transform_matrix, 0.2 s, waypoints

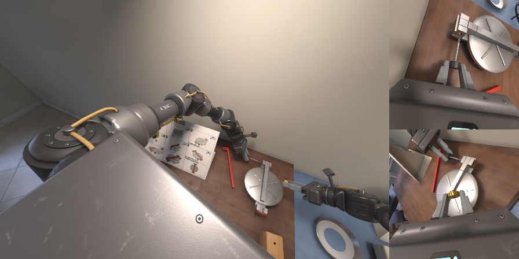R 509 -180 131, 8 72 -69, 79 -47 -40, 27. L 575 21 48, -1 -64 -77, -95 -23 21, 25. Base. Camera 109 46 749, 49 39 -78, 62 -79 0
right matrix: 0.608 0.790 0.078 0.509 0.513 -0.466 0.721 -0.180 0.606 -0.399 -0.689 0.131; gripper: 0.027
left matrix: 0.312 -0.950 -0.010 0.575 -0.734 -0.234 -0.637 0.021 0.603 0.206 -0.771 0.048; gripper: 0.025
base: 0.000 0.000 0.000

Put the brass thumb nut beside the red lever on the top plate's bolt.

right matrix: 0.251 0.964 0.084 0.552 0.646 -0.232 0.727 -0.183 0.721 -0.128 -0.681 0.108; gripper: 0.000
left matrix: 0.312 -0.950 -0.011 0.576 -0.734 -0.234 -0.638 0.021 0.604 0.207 -0.770 0.048; gripper: 0.000
